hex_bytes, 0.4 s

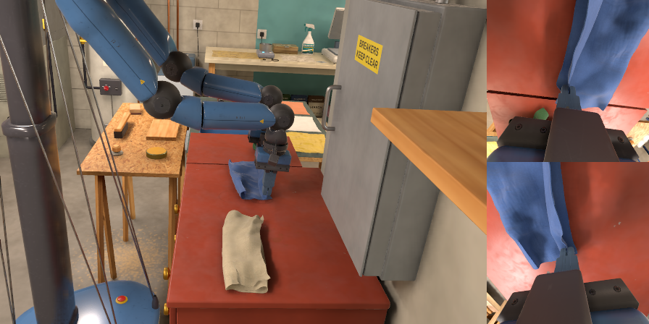R 105 583 1145, -8 100 0, 99 8 8, 2. L 88 582 1343, -9 100 0, -99 -9 -9, 2. Base. Camera 1530, 2 40 92, 100 -6 0

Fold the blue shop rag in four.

801805802800800800CD0800800800800800800C99800800800
